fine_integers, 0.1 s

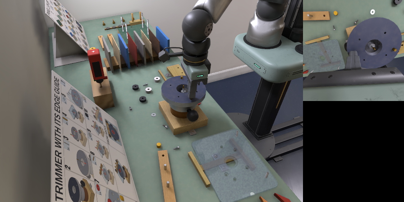R 545 287 155, 0 0 -100, -17 -99 -1, 0. Base. Camera 837 805 641, -22 -72 -66, -94 33 -5
54530,28725,15488,-31250,2708,-33,0,0,0,0

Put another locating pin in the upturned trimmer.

54534,28728,14488,-31279,2715,12,0,-17,0,0
